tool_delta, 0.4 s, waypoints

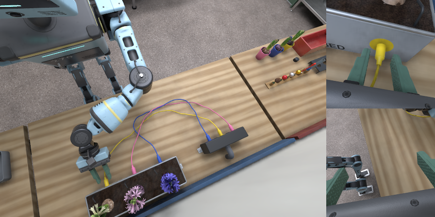R -542 453 131, 71 67 22, 27 3 -96, 110. L -207 677 -74, 29 58 -76, -93 -1 -37, 34. Base. Camera 1562, 5 94 33, 100 -6 0

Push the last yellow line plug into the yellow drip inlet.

R500500500 L511502426500500500524 B500500500
